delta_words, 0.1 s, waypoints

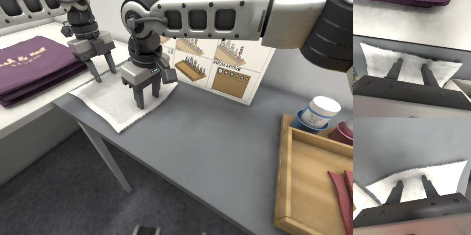R -80 286 339, -10 99 9, -62 0 -79, 49. L -235 286 461, 10 99 -7, 62 -1 79, 49. Base. Head 6 47. Camera 303, 0 73 68, 100 0 0

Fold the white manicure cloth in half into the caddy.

R down 2 tipaway 0 L down 2 cw 1 B500500500 E499500
